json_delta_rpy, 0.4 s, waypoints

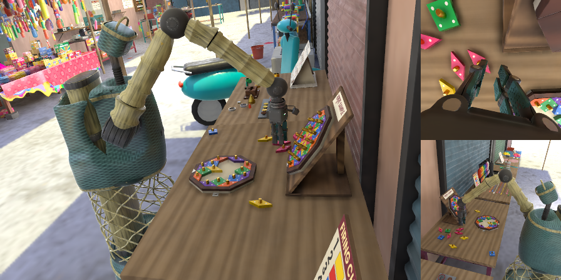R 767 -211 75, -1 0 -100, -51 -86 1, 26. Base. Camera 621 -1534 707, -11 91 -41, 99 5 -15

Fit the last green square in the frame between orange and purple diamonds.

{"arm": {"position": {"x": 127.6, "y": 68.6, "z": -10.4}, "rotation": {"roll": 0.2, "pitch": -0.2, "yaw": -13.6}}, "base": {"forward": 0.1, "left": 0.0, "turn_left": 0.0}}
